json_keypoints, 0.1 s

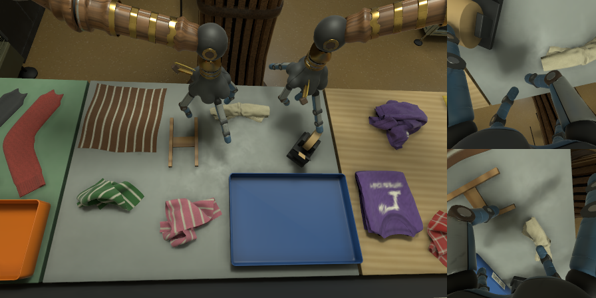R 445 -122 88, 0 0 -100, -42 91 0, 121, tips 0 -75 179, 146 0 157, 0 65 179, -146 0 157. L 410 174 99, 0 0 -100, 48 -88 0, 26, tips 0 23 179, 146 0 157, 0 -23 179, -146 0 158. Base. Camera 890 -125 800, -37 7 -93, 1 100 7
{"right": {"points": [444.9, -122.1, 208.3, 474.5, -185.5, 88.1, 416.2, -57.6, 88.5], "thumb": [0.0, -74.8, 179.2], "index": [145.8, -0.1, 157.5], "middle": [0.4, 65.4, 179.4], "ring": [-145.7, -0.2, 157.1]}, "left": {"points": [410.0, 173.6, 218.7, 421.4, 153.9, 98.7, 399.4, 194.4, 98.8], "thumb": [0.0, 23.1, 178.9], "index": [146.4, 0.0, 157.3], "middle": [-0.1, -22.6, 178.7], "ring": [-145.9, -0.1, 157.6]}, "base": [0.0, 0.0, 0.000]}

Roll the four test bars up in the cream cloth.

{"right": {"points": [446.1, -125.2, 208.7, 471.2, -180.0, 88.5, 421.8, -69.2, 88.9], "thumb": [0.0, -65.8, 179.2], "index": [145.5, -0.1, 157.9], "middle": [0.4, 52.4, 179.4], "ring": [-145.8, -0.3, 157.0]}, "left": {"points": [415.0, 161.3, 216.2, 425.2, 141.1, 96.1, 405.5, 182.4, 96.2], "index": [146.3, 0.0, 157.4], "middle": [-0.1, -23.4, 178.8], "ring": [-146.5, 0.0, 157.7]}}
